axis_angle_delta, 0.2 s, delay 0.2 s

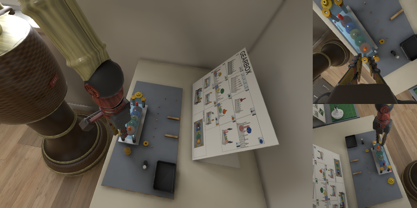R 545 -205 97, -1 0 -100, 77 -63 -1, 20. Base. Camera 661 -419 606, 0 57 -82, 99 8 6

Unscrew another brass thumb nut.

position: 0.0 0.0 0.0; rotation: 0.01 0.00 1.00 54.7; gripper: 1.6
base: 0.0 0.0 0.0
